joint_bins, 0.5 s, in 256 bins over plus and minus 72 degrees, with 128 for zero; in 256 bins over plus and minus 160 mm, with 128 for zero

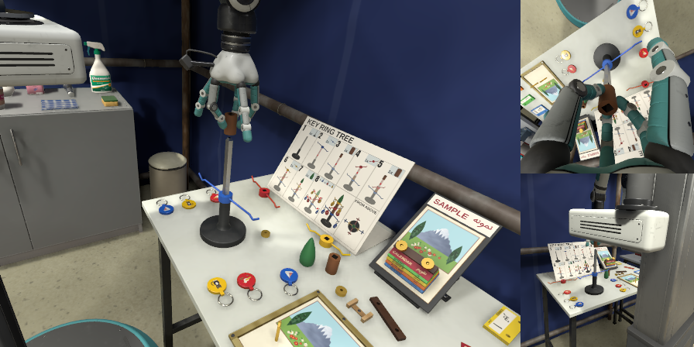R joints 20 22 129 1 29 -22, 436 -136 1074, 0 0 -100, 100 2 0, 23, tips 0 -19 147, 89 -29 145, 12 16 147, -12 16 147, -98 -32 141. Torso joints 879. Base. Camera 35 -673 1291, 62 64 -45, 76 -64 11

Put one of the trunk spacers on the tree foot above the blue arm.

128 131 127 129 126 126 14 128 128 128 129 127 127 129 129 129 128 128 128 128 128 128 128 128 128 128
